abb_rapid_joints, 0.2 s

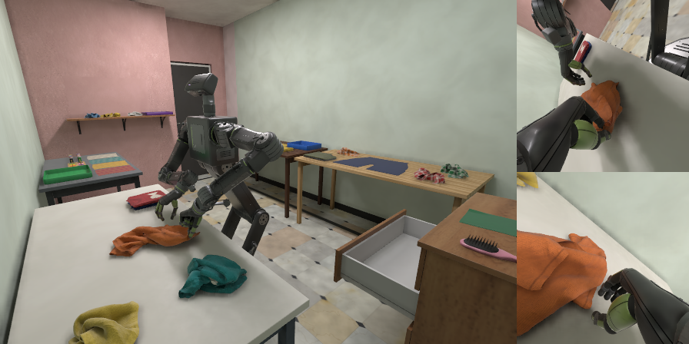R joints 33 3 -88 108 -13 -108 88, 323 78 830, 15 -3 -99, 99 -8 15, 29, tips 15 25 125, 21 69 125, 4 69 125, -13 70 122, -28 72 109. L joints 73 90 -114 117 119 -28 -104, 305 322 841, 32 0 -95, 1 100 0, 0, tips 15 -41 125, 16 -56 127, 6 -45 63, -10 -43 56, -22 -42 51. Torso joints 464. Base. Camera 634 1254 1370, -57 -77 -27, -80 60 -2
T_ROB_R: MoveAbsJ [33.1,2.6,-88.4,107.7,-13.0,-108.2,87.7], vmax, fine, tool0;
T_ROB_R: g_MoveTo 28.9;
T_ROB_R: Set_thumb [15.0,25.3,124.6];
T_ROB_R: Set_index [20.9,68.9,125.1];
T_ROB_R: Set_middle [4.0,69.5,125.2];
T_ROB_R: Set_ring [-12.6,69.8,121.7];
T_ROB_R: Set_little [-27.7,72.2,109.4];
T_ROB_L: MoveAbsJ [73.3,90.4,-114.3,116.7,119.4,-28.4,-103.7], vmax, fine, tool0;
T_ROB_L: g_MoveTo 0.0;
T_ROB_L: Set_thumb [15.0,-41.4,125.0];
T_ROB_L: Set_index [16.0,-56.1,126.7];
T_ROB_L: Set_middle [6.5,-45.0,62.5];
T_ROB_L: Set_ring [-10.0,-42.8,55.9];
T_ROB_L: Set_little [-22.0,-42.1,50.8];
Set_torso [464.1];
Set_base [0.0,0.0,0.0];

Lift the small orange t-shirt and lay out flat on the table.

T_ROB_R: MoveAbsJ [31.6,0.1,-88.8,102.5,-14.3,-107.7,90.5], vmax, fine, tool0;
T_ROB_R: g_MoveTo 29.6;
T_ROB_R: Set_thumb [15.1,24.6,124.7];
T_ROB_R: Set_index [20.9,69.1,125.1];
T_ROB_R: Set_middle [4.0,69.4,125.3];
T_ROB_R: Set_ring [-12.6,69.8,121.8];
T_ROB_R: Set_little [-27.6,72.0,109.4];
T_ROB_L: MoveAbsJ [73.3,90.4,-114.3,116.7,119.3,-28.4,-103.6], vmax, fine, tool0;
T_ROB_L: Set_thumb [20.5,-82.4,101.5];
T_ROB_L: Set_index [25.6,-13.7,101.1];
T_ROB_L: Set_middle [6.5,-44.9,62.4];
T_ROB_L: Set_ring [-10.1,-43.1,55.8];
T_ROB_L: Set_little [-21.7,-42.1,50.7];
Set_base [0.0,-0.1,0.0];
